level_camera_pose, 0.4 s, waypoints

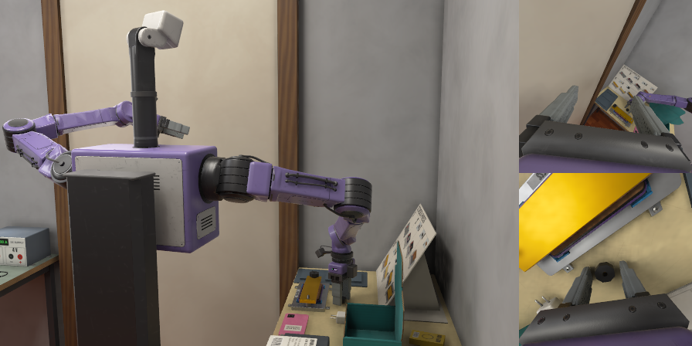R 252 630 1566, 0 100 0, 58 0 82, 50. L -271 114 1826, 91 32 24, 32 -20 -93, 94. Base. Camera 1446, 0 14 99, 100 1 0
R563657642500600500558500582050 L432529706591532524532480407094 B500500500

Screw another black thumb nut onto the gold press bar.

R563658642500600500558500582024
